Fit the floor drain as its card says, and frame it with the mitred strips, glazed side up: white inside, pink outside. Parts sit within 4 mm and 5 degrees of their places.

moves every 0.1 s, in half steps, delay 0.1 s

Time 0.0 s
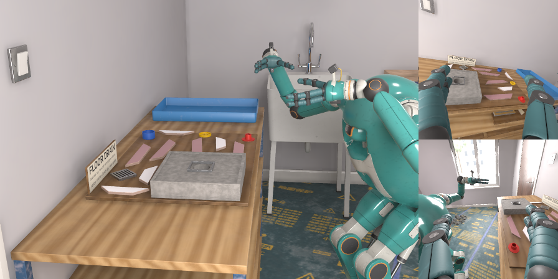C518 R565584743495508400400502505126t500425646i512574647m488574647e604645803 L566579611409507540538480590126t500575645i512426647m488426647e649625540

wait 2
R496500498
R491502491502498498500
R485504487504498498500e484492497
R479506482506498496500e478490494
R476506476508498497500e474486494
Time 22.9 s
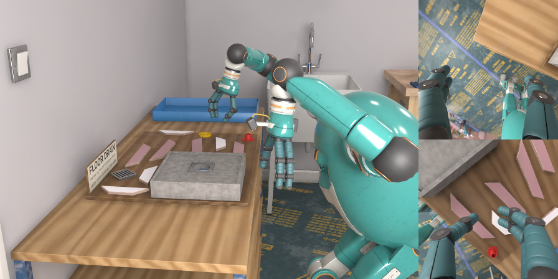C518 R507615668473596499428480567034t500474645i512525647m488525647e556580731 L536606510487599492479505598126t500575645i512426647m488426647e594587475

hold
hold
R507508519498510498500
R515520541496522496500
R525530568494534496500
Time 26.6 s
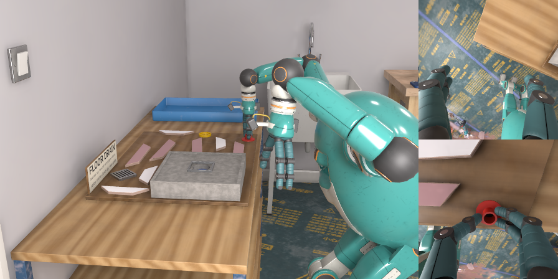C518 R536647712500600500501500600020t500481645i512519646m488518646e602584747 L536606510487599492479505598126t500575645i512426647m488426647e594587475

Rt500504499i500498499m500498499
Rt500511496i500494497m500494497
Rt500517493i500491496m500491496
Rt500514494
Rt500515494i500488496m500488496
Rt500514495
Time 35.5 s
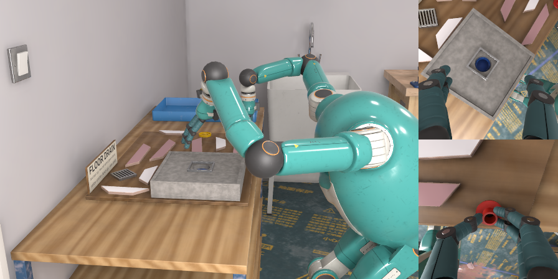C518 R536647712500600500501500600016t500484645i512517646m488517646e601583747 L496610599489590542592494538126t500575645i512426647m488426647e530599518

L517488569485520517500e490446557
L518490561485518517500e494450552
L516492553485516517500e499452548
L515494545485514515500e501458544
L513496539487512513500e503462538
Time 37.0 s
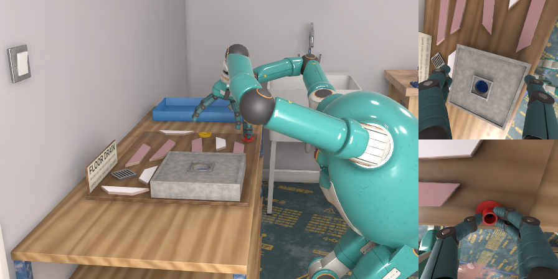C518 R536647712500600500501500600016t500484645i512517646m488517646e601583747 L504607626472594521596527507126t500575645i512426647m488426647e528575543

R500488500 L500500498512502499500t500492500i500508500m500508500
R498478498498502502500 L500504498526504496500t500488500i500512500m500512500
R483472485494506506500 L498508494543506491500t500489500i500511500m500511500
R466472468489512507500 L496510494555510490500t500491500i500511500m500511500
R446468444485520509500 L496512494563512488500t500493500i500511500m500511500
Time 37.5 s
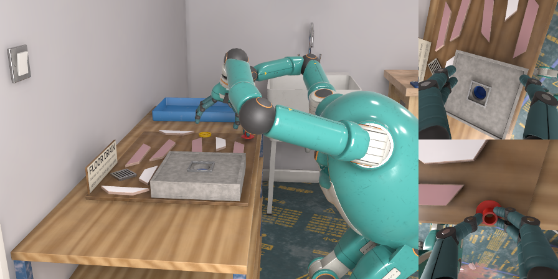C518 R535643711498600498503502600016t500484645i512517646m488517646e601583747 L504607626476589538597522509111t500564646i512437647m488437647e528581534

R433462425479526511500 L498514496567510489500t500494500i500511500m500511500
R432460415466528504500 L498514496567510489500t500494500i500511500m500511500
R438460411452526495500 L498514496567512491500t500494500i500511500m500511500
R448466416441522488500 L500516498569510491500t500493500i500511500m500511500
R457470425433518481500 L500516498567510491500t500492500i500511500m500511500
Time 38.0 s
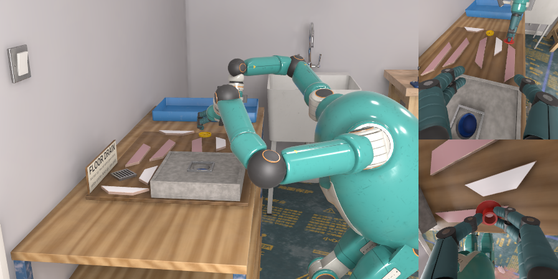C518 R518633691492596473525528593016t500484645i512517646m488517646e586584746 L504610626489553584599507508085t500555646i512453647m488453647e532610512

R467474433431514479500 L498514500557508492500t500491500i500512500m500512500
R471476434431512479500 L498512502547506493500t500491500i500512500m500512500
R473474426431512477500 L500508502534504494500t500491500i500505500m500505500
R476468414434514475500e467512492 L500506500522504498500t500491500i500505500m500505500
R491462407434514473500e472508492 L500504500514502499500t500489500
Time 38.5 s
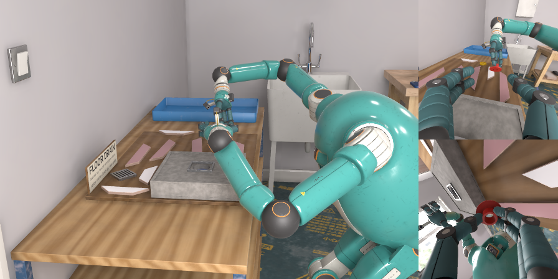C518 R509625670501563422546569556016t500484645i512517646m488517646e577588744 L503612626497507600600498503057t500542646i512468647m488468647e541640510

R503458406436512471500e476514494 L500502500510502499500t500498499i500504499m500504499
R494464415442510472500 L502500500t500490498i500510498m500510498
R481472428452506477500 Lt500498500i500501500m500501500
R478478448465504483500 Lt500490498i500505499m500505499
R484484465477502488500 Lt500499501i500496501m500496501
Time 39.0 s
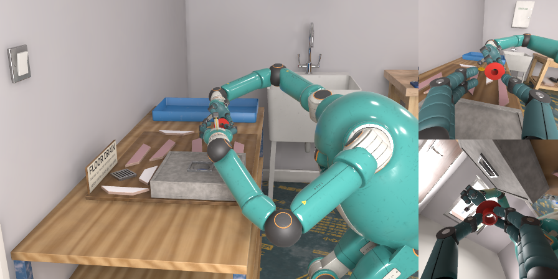C518 R506615646502513401568573511016t500484645i512517646m488517646e567593741 L504612626499500600600497501039t500531645i512475646m488475646e542646512

R492490477484500493500
R495494486490500495500 Lt500502501
hold
hold
R500500500
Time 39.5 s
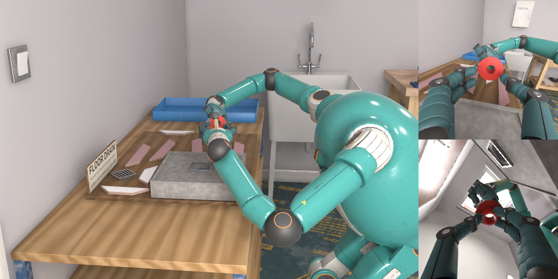C518 R503612640502500400573568501016t500484645i512517646m488517646e562596740 L504612626499500600600497501041t500530646i512472647m488472647e542646512

hold
L500500502
L503496510498498500500
Rt500513495i500487496 L505492518
L505492520498500500500
L503498518
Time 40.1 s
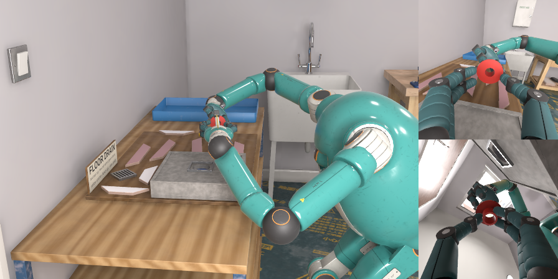C518 R503612640502500400573569501016t500483645i512517646m488517646e562596739 L504611628498501600600497502041t500530646i512472647m488472647e541644513

L499500514
L499498508e496492502
L500500504
hold
hold
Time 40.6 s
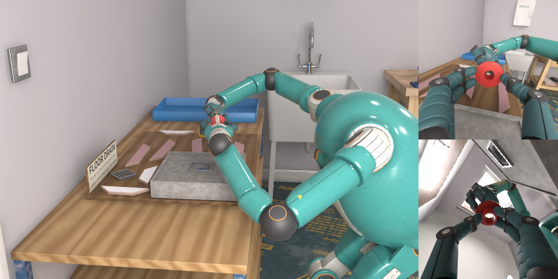C518 R503612640502500400573569501016t500483645i512516646m488516646e562596740 L504611631498501600600497502042t500530646i512471647m488472647e540642514

hold
Lt500496500i500505500m500505500
Lt500495500
Lt500495500i500501500m500506500
Lt500495500m500499500
Lt500497499i500503499m500503499
Lt500494498i500507498m500505498
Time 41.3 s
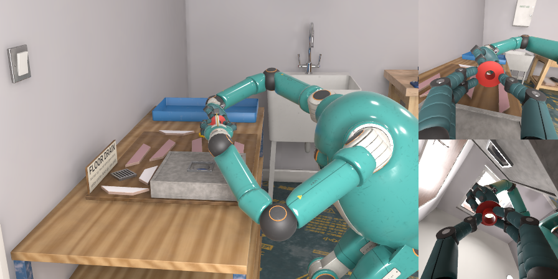C518 R503612640502500400573569501016t500483645i512516646m488516646e562596740 L504611631498501600600497502036t500527646i512473647m488474647e540642514

Lm500507498
Li500505499
R500500498 Lt500494498i500505499
Lt500493498i500506499m500506499
Lt500492498
Rt500511496i500491496m500492497 Lt500491498i500507499m500507499
Rt500504499i500497499m500497499 Lt500490497i500508498
Rt500499500i500501500m500501500 Lt500489497m500508498
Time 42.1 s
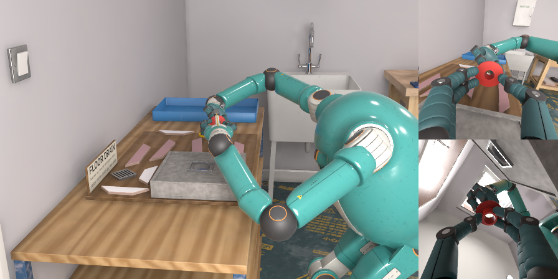C518 R503612641502500400573569501016t500483645i512516646m488516646e562596740 L504611631498501600600497502033t500526645i512475646m488476647e540642514

Rt500498500i500502500m500502500
Rt500497500i500503500m500503500 Lt500487496i500510497m500510497
Rt500496500i500504500m500504500
Rt500495500i500505500m500505500
hold
hold
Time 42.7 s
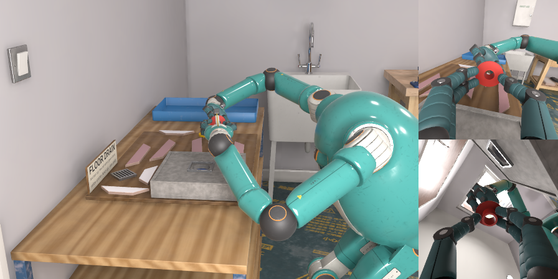C518 R503612640502500400573569501026t500478645i512521646m488521646e562596739 L504611631498501600600497502033t500526645i512475646m488476647e540642514

hold
R500500502
R499500508
R499500516
R500500526
R500500534
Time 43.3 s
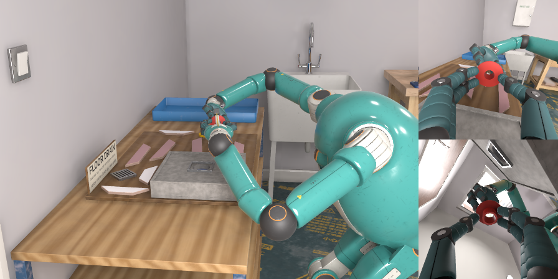C518 R503612642501500400573569501031t500475645i512524646m488524646e563596740 L504611631498501600600497502033t500526645i512475646m488476647e540642514

R501500544
R501500548
R500500534
hold
hold
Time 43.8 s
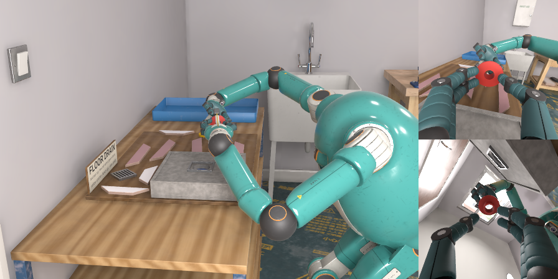C518 R503612652501500400573569501031t500475645i512524646m488524646e567595742 L504611631498501600600497502033t500526645i512475646m488476647e540642514

hold
R505498512510500507500 L496502494488500495500
R512496527521500514500 L493506485475500490500
R519492543536500523500 L488508475459498485500
R520490556548498529500 L482512469447494478500
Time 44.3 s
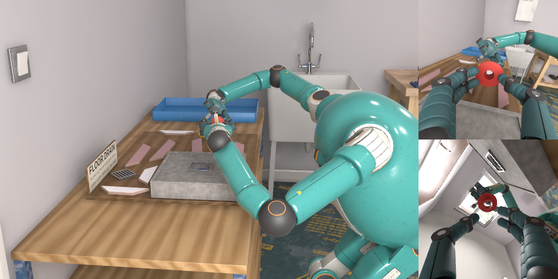C518 R504612655501507400569572506031t500475645i512524646m488524646e570593743 L504612630498510599600494502033t500526645i512475646m488476647e538637512

R516490563554494534500 L480512465440492476500
R509490567558490534500 L481516463435490477500
R513490567560488532500 L480514465433486481500
R520490564560488530500 L482514467433482483500
R522492554562488526500 L482514469433480487500
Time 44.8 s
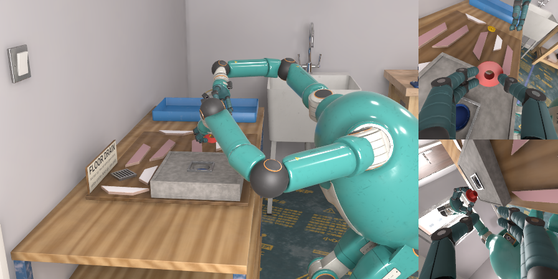C518 R508610672498554416544576548031t500475645i512524646m488524646e580586745 L499617620498561579596479519033t500526645i512475646m488476647e532609512

R523492546565490523500 L482516469434478491500
R523494544565488521500 L480520467434474493500
R525494546565486521500 L481522463436472493500e489434567
R530492552563482518500 L482518467446476492500
R538492559561478514500 L484514473457480491500
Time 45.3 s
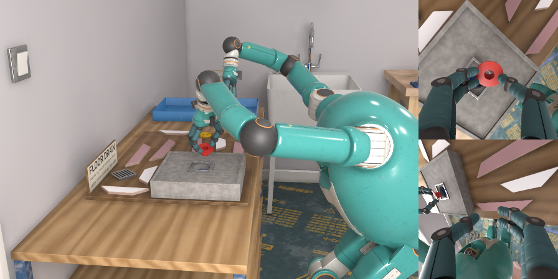C518 R515609687489591459522542588031t500475645i512524646m488524646e581583744 L493623610494596529586491550033t500526645i512475646m488476647e528589528

R551492572553470510500 L489512483469486490500
R560492580544462503500 L493508491478492492500
R561492571538464499500 L496504496486496495500
R552496552532472496500 L498502496492498497500
R530498528518484497500
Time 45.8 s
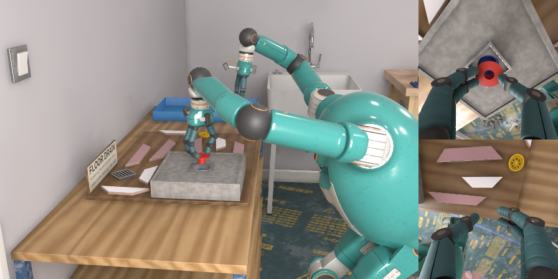C518 R528607706486599500493499600031t500475645i512524646m488524646e590582746 L491626605500600502579499561033t500526645i512475646m488476647e526584540

R509500509506494498500
hold
hold
R500500500
L500502502
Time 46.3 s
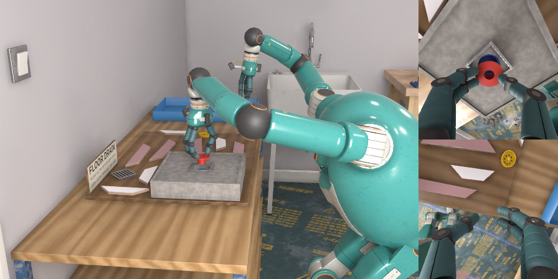C518 R532607710486599508485490598031t500475645i512524646m488524646e593582746 L491626604500600500579500561033t500526645i512475646m488476647e526584540

L498514504498500500500
L498528506
L498532506
L500528504
L500522500
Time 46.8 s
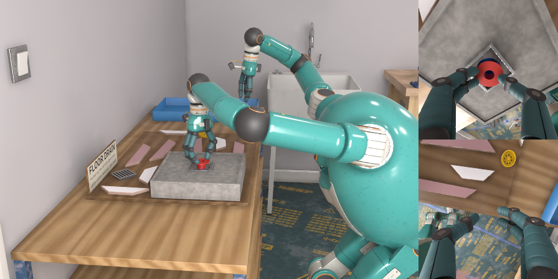C518 R532607710486599508485490598031t500475645i512524646m488524646e593582746 L490631605500600499579500561033t500526645i512475646m488476647e525586541

L500518500
L500512500
L500510500
hold
hold
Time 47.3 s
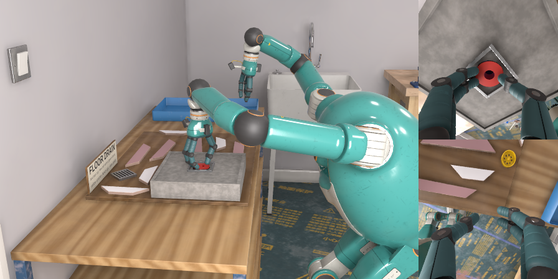C518 R532607710486599508485490598031t500475645i512524646m488524646e593582746 L490635605500600499579500561033t500526645i512476646m488476646e525588540

hold
Lt500491497i500507498m500507498
Lt500497499i500501499m500501499
Lt500502500i500498500m500497500
Li500497500
Lt500503501m500496501
L500500500m500496501
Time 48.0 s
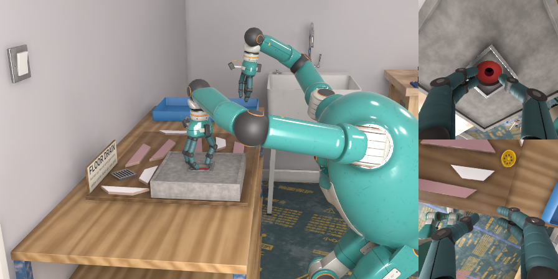C518 R532607710486599508485490598031t500475645i512524646m488524646e593582746 L490635605500600499579500561035t500527645i512475646m488475646e525588540

L500498500t500501500i500498501m500496501
L500496500m500496501
Lm500496500
Lm500497500
hold
hold
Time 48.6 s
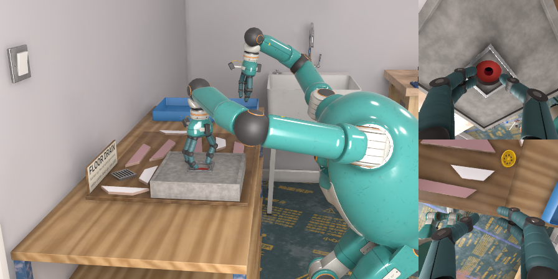C518 R532607710486599508485490598031t500475645i512524646m488524646e593582746 L490635605500600499579500561040t500529645i512472647m488472647e525588540

R483512507500506500500t500494500i500505500m500505500 L500486498500500502500
R465528518500510502500 L503474492502500504500m500499500
R444546528501516508500 L514472469507496515500m500501500
R427558535503522514500 L530476438512490527500m500502500
R417564538501524514500 L547476409514486533500
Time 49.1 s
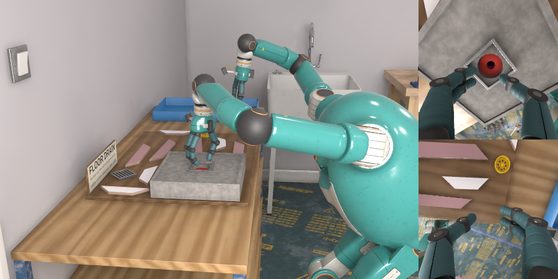C518 R523614715484598510495489599041t500470645i512528646m488528646e592583746 L492630601492600503578505563040t500529645i512472647m488471647e526586535

R413568540499526512500 L554474396512484529500
R409572544496526506500 L554472394505484516500e572482383
R411570544492526499500 L550472393502484506500e575480405
R421560539489522489500e427516485 L544470393498482500500
R436548530485518479500e417512476 L536472388494482494500
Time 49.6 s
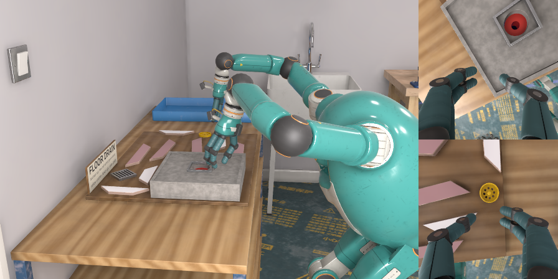C518 R500632726483598510519494598042t500470645i512528646m488529646e581585745 L505622573472596506565514575039t500529645i512472647m488472647e544582502

R455528519485512479500e431512477 L518468385494482494500
R473518510489508483500e453512483 L504468382494482498500
R487512507493504487500e471510488 L510470384494482498500
R492506503496502494500e479502490 L526472388494482496500
R496502502 L546474393495484492500
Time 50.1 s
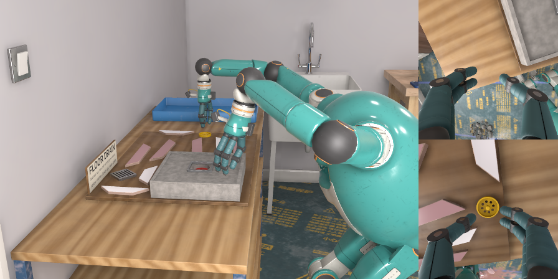C518 R491639730500600500527500596042t500470645i512528646m488529646e565589740 L511614542475597497552516584039t500529645i512472647m488472647e564581486

R498498500500500500500 L561474400495484490500
L573474407497484488500
L576476413499486486500
L573478427501488490500
L564482444500488496500
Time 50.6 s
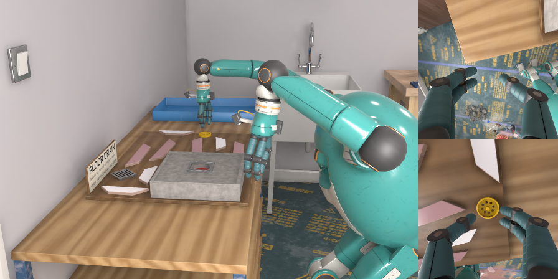C518 R491639730500600500527500596042t500470645i512528646m488529646e564588739 L529608516486599492541513590039t500529645i512472647m488472647e587582477

L538490471
hold
L498500500
hold
hold
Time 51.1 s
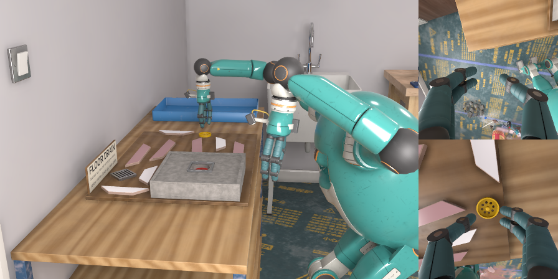C518 R491639730500600500527500596042t500470645i512528646m488529646e564588739 L535606510487599492538513592039t500529645i512472647m488472647e597582475

hold
R502520500
R504536500
R504538500
R500528500
R498520500
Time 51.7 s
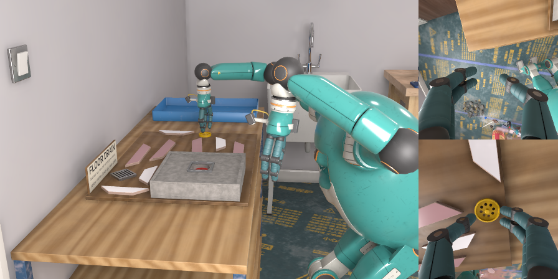C518 R492644730500600500527500596042t500470645i512528646m488529646e565590740 L535606510487599492537513592039t500529645i512472647m488472647e596582475

R500514500
hold
hold
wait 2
Rt500504500i500496500m500495500
hold
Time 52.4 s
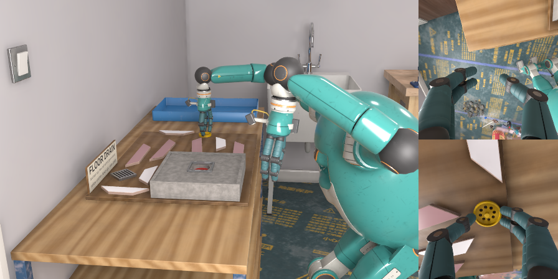C518 R491647730500600500527500596042t500470645i512528646m488529646e565590740 L535606510487599492538513592039t500529645i512472647m488472647e596582475

Rt500504500i500496500
Rt500504500i500496500m500495500
Rt500504500i500496500
Rt500504500i500496500m500501500
Rt500503499i500498499m500498499
Rt500508497i500495498m500494498
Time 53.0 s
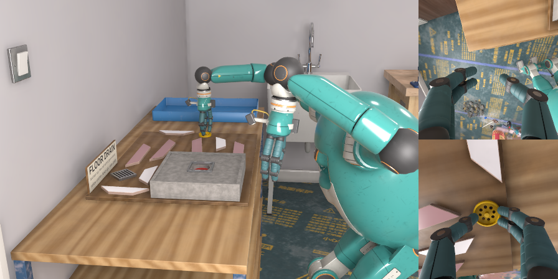C518 R491647730500600500527500596033t500474645i512524646m488524646e565590740 L535606510487599492537513592039t500529645i512472647m488472647e596582475

Rt500512496i500491497m500490497
Rt500513496i500490497m500489497
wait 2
R500492498
R501480492502498502500
R500466478505496508500
R501456462509492515500
R501452432510486523500
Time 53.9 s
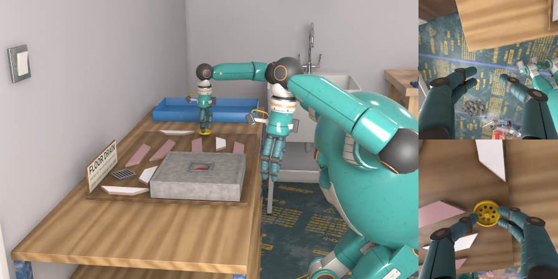C518 R491642727496600502525499597033t500474645i512524646m488524646e566589740 L535606510487599492537513592039t500529645i512472647m488472647e596582475

R503454404512480529500
R502460388512476529500
R500466382508476525500
R499474380503474516500e467490482
R499480380499474510500e456486473
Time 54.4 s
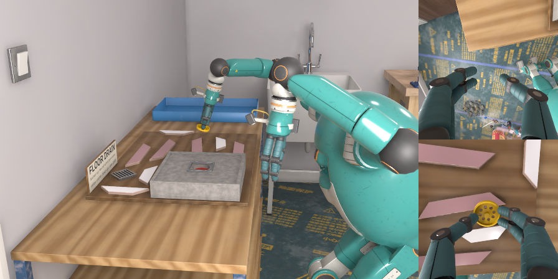C518 R491631699471595508506493600033t500474645i512524646m488524646e567586740 L535606510487599492537513592039t500529645i512472647m488472647e596582475

R499484378498474504500e444492466
R501488378498472502500e437496457
R499488378498472500500
R499490378498474500500
R499492378496474500500
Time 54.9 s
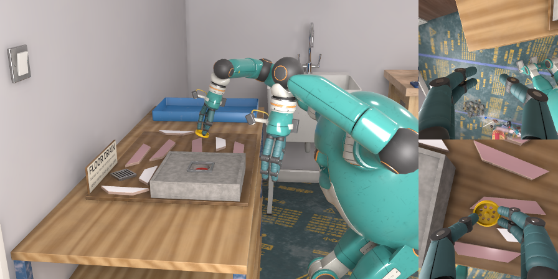C518 R491627666467594499481494598033t500474645i512524646m488524646e552584730 L535606510487599492537513592039t500529645i512472647m488472647e596582475

R499496380496474498500
R499496378498474494500e438492419
R499498376501472490500e438492407
R497500375505472482500e438494387
R497502379508474476500e445494376
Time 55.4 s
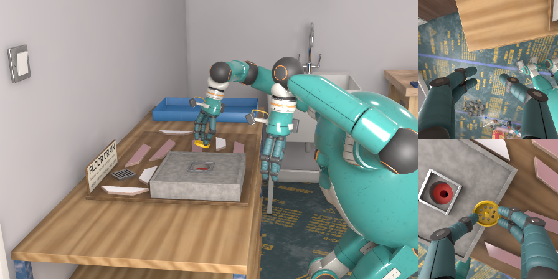C518 R491626632474596491457497590033t500474645i512524646m488524646e534583708 L535606510487599492537513592039t500529645i512472647m488472647e596582475

R496504393510478475500e457500377
R496506412510482475500e470502386
R498508438509486481500e482504411
R501506460507490486500
R500508476505496490500
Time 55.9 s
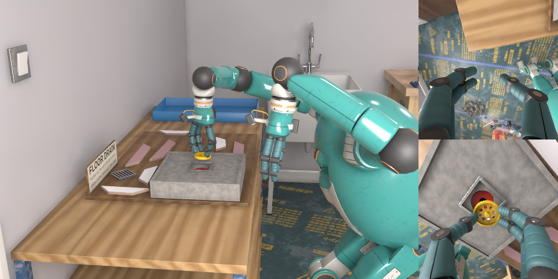C518 R491627609497600498441500581033t500474645i512524646m488524646e524583677 L535606510487599492537513592039t500529645i512472647m488472647e596582475

R499506486502498494500
R498504494
hold
hold
R500500500
R498502500
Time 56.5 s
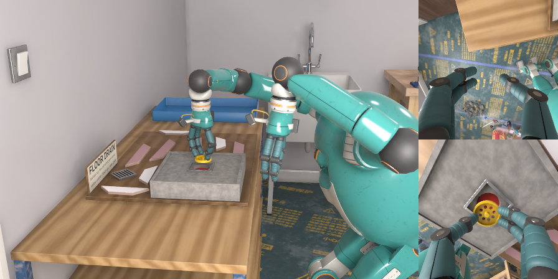C518 R491629606500600500440501580033t500474645i512524646m488524646e523584671 L535606510487599492538513592039t500529645i512472647m488472647e597582475

R492510497
R486518495500500502500
R490520497
R496518500
R500514500
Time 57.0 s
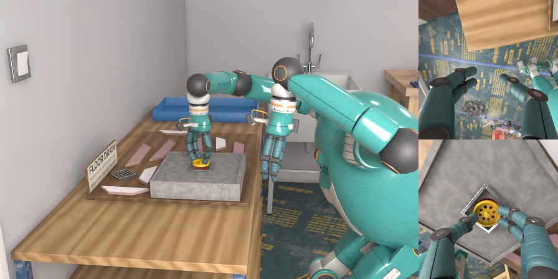C518 R489632606500600499440500580033t500474645i512524646m488524646e523585671 L535606510487599492537513592039t500529645i512472647m488472647e597582475

R500510500
hold
R500502500
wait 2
R500502500t500512497i500491498m500491498
R502504500t500506498i500496499m500496499
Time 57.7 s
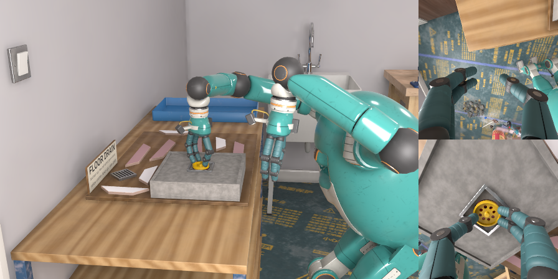C518 R489634606499600499440500580033t500474645i512524646m488524646e522587671 L535606510487599492537513592039t500529645i512472647m488472647e597582475

R502508500t500499500i500501500m500501500
R500510500t500497500i500503500m500503500
R500508500
hold
R500498500
